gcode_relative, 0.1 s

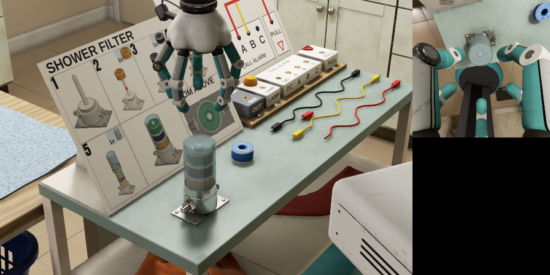R 632 174 235, 0 0 -100, -60 -80 0, 80, tips 0 -48 147, 45 -15 147, 28 39 147, -28 39 146, -46 -15 146. Camera -340 563 730, 81 -33 -49, -38 -92 -1

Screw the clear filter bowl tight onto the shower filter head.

M2
